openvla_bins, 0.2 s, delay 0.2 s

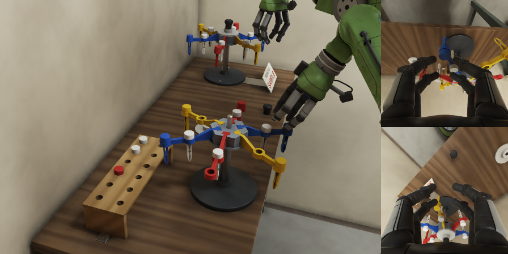R 262 -296 1279, -3 85 52, -86 25 -45, 29, tips 18 -23 146, 18 23 146, -18 23 146, -18 -23 147. L 220 -24 913, -47 69 56, -29 48 -83, 31, tips 18 23 147, 18 -23 147, -18 -18 145, -18 19 145. Base. Camera 647, 3 -85 -52

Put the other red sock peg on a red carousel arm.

128 128 128 128 128 128 59 128 128 128 128 128 128 128 128 128 128 128 128 95 116 112 129 110 117 64 128 128 128 128 128 128 128 128 128 128 128 128 128 128 128
